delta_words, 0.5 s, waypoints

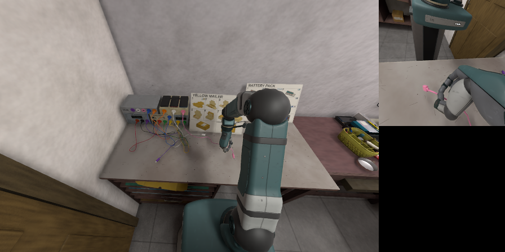R 242 665 422, 44 90 0, -64 31 -71, 0, tips 18 37 106, 20 49 108, 7 45 62. Base. Camera 757, 0 74 68, 100 0 0

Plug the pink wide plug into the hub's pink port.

R right 62 down 50 away 55 tipnear 10 ccw 17 tipleft 17t501509495i502492494m500500500 B500500500
